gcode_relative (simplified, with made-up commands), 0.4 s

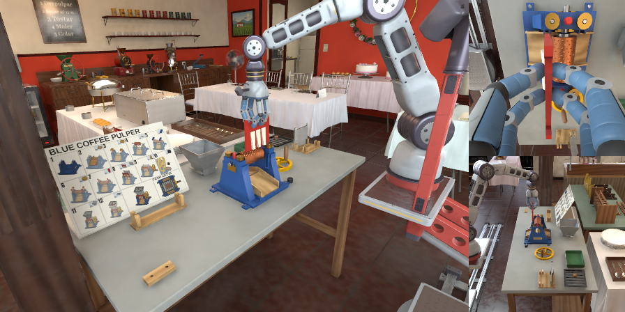R 740 346 285, 1 -1 -100, 100 2 1, 2, tips 19 -7 147, 18 11 146, -18 10 146, -18 -8 146. Base. Camera 108 1061 550, 67 -64 -38, -70 -71 -3

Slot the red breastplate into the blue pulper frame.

G91 G1 X0.0 Y0.4 Z-9.1 A0.0 B0.0 C0.0 S0.0
